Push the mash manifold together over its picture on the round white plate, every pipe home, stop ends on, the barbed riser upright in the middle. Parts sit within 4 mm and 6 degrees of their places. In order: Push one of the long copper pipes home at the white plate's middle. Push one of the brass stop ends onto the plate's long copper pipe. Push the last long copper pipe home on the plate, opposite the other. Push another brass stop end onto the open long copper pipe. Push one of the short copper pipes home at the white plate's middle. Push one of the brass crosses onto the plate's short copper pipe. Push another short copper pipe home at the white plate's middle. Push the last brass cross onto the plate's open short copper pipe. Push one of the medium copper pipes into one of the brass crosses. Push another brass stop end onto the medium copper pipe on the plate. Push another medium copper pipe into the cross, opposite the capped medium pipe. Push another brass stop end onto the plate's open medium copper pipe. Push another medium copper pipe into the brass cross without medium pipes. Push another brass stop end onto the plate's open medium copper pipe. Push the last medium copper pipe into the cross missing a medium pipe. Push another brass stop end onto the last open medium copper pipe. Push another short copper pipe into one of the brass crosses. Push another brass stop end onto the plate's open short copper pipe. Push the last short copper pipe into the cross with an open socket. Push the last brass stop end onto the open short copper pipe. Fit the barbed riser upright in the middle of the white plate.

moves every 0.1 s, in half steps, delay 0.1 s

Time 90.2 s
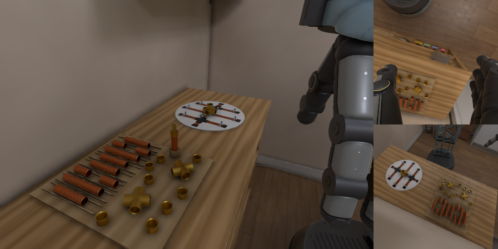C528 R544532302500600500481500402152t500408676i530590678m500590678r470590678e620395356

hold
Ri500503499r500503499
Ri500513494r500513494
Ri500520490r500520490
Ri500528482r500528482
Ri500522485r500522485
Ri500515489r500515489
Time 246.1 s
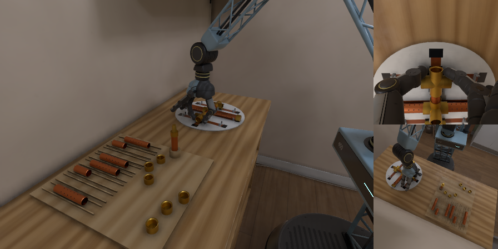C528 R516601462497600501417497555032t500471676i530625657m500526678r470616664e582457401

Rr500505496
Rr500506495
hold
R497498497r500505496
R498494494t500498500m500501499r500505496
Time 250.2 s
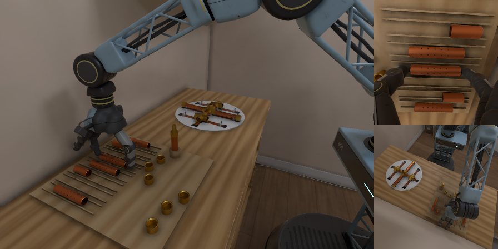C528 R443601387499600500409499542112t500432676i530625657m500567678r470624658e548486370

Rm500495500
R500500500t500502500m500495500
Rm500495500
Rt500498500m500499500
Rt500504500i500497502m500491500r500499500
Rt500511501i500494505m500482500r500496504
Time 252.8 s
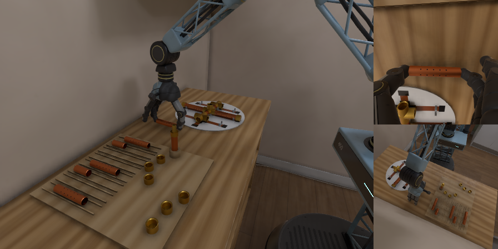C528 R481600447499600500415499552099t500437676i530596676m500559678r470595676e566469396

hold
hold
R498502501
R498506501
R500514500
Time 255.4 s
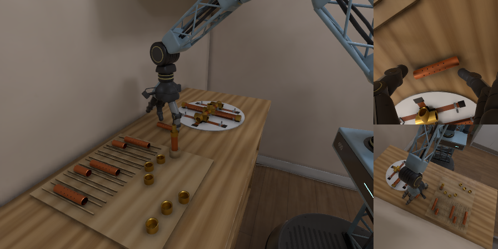C528 R481600447500600500447500585100t500432676i530624657m500555678r470624657e563470391

R502500499500548500500t500509500m500488500
R503498497500548500500t500509500m500488500
R502500499500548500500t500509500m500488500
R503500500500548500500t500510500m500488500
R502500499500546500500t500510500m500488500e487510474
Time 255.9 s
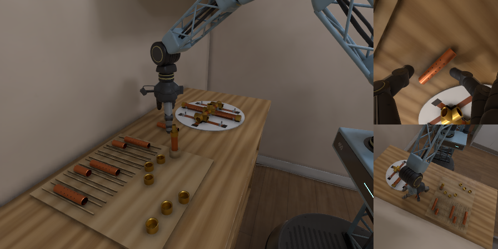C528 R482599447500600501488499599070t500444676i530625657m500538678r470624657e561471387

R503500500499548498500t500511500m500495500
R502500499499548498500t500512500m500495500
R503500500500548500500t500512500m500498500
R502500499500544500500t500512500
R502504499502540499500t500512500
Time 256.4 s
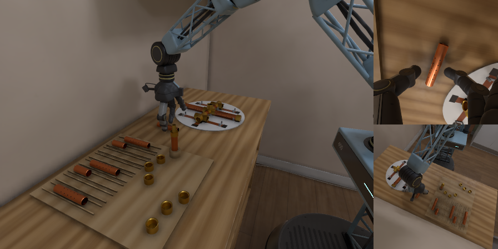C528 R482599447500600500531500595044t500459676i530625657m500527678r470625657e559473381

R501512502502528499500t500502499m500496499r500499501
R500516497500516500500t500505499i500497502m500489497r500495504
R500516500t500502500i500500499m500501500r500501500
R501510502t500502500i500501499m500501500r500501499
Rt500506499i500498502m500496499r500498502
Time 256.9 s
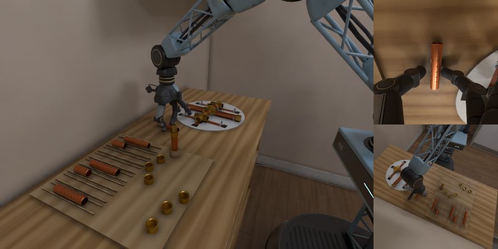C528 R482603447501600500552500586029t500469675i530623658m500522677r470623658e556476379

Rt500503500i500501499m500503501r500501499
hold
Rt500500501
hold
R497502500500502500500
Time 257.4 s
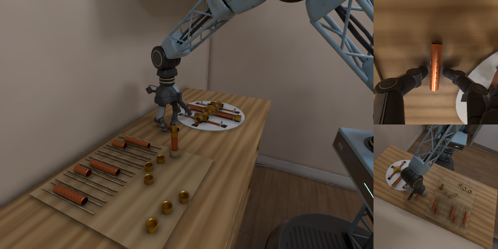C528 R483603447501600500551500586030t500472675i530624657m500525678r470624657e556476379

R496504501t500501500m500498500
R497504500t500505500m500495500
hold
Rt500505500m500495500
Rt500505500m500495500
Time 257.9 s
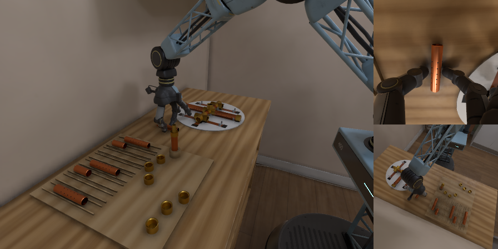C528 R482603447500600500552500585023t500475676i530624657m500522678r470624657e556476379

Rt500505500m500495500
Rt500505500m500498500
Rt500502499i500499501m500496498r500500501
Rt500506498i500497503m500490496r500495504
Rt500509496i500494505m500484494r500493506
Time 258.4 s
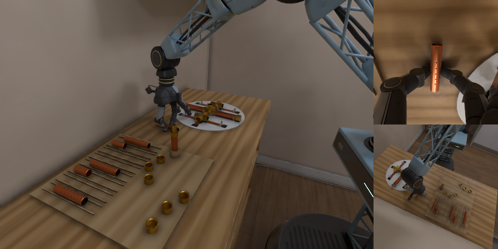C528 R482603447500600500552500585018t500478676i530624657m500519679r470624657e556476379

Ri500492506r500492506
R504490505t500510496i500492506r500492506
R507474512i500492506r500492506
R520458535i500492505r500492505
R536450561i500492505r500492505
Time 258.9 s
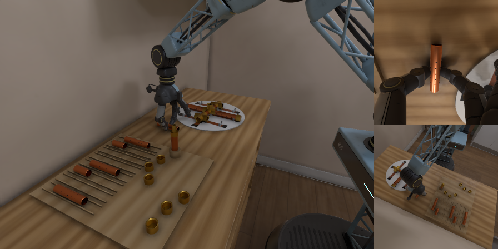C528 R483601448501600500552500585016t500478676i530615664m500518678r470614665e557475379

R553462588i500492505r500492505
R560480603502500499500i500493504r500492505
R562492609i500493504r500492505
R565492609i500493504r500491504
R566492611
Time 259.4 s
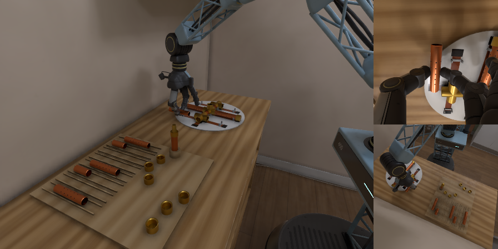C528 R495594469501600501552499585016t500478676i530603671m500518678r470602673e562472390

R565494609503500500500i500494503r500495502e510506556
R565496609e507510556
R565496607
R564508608502502499500
R559522599
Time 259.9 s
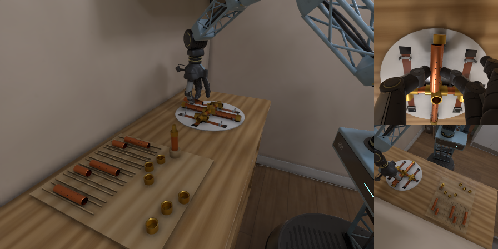C528 R512592498501600502552498585016t500478676i530596675m500518678r470595676e565473406

R545526574
R531520547
R512510521
R502504506
hold
